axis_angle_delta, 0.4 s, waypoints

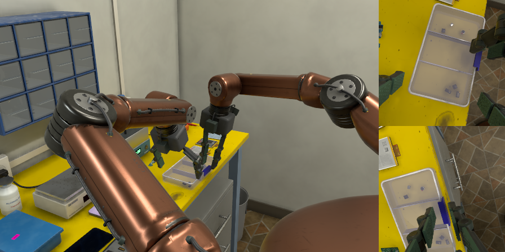R 824 6 59, 12 12 -99, -72 -68 -17, 28. L 807 114 49, 23 -25 -94, -73 -69 0, 131. Camera -134 358 620, 88 -26 -39, -29 -96 -1

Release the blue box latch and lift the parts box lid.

right position: 0.1 -0.1 -1.2
left position: 0.1 -0.1 -1.2
